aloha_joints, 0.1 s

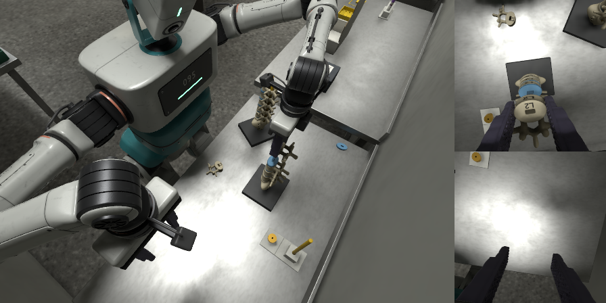R joints 131 70 -98 115 -63 111 48, 340 -330 364, 0 0 -100, 2 -100 0, 62. L joints 116 22 -97 98 114 -89 -104, 417 53 297, 0 0 -100, -2 100 0, 43. Torso joints 342. Base. Camera 495 -337 873, -28 43 -86, 82 58 2
[2.018, 0.378, -1.699, 1.706, 1.982, -1.559, -1.822, 0.34, 2.287, 1.225, -1.712, 2.007, -1.107, 1.944, 0.831, 0.49, 0.342, 0.000, 0.000, 0.000]

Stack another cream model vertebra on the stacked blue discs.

[1.986, 0.383, -1.713, 1.732, 1.949, -1.530, -1.808, 0.29, 2.287, 1.225, -1.712, 2.006, -1.107, 1.944, 0.831, 0.49, 0.342, 0.000, 0.000, 0.000]
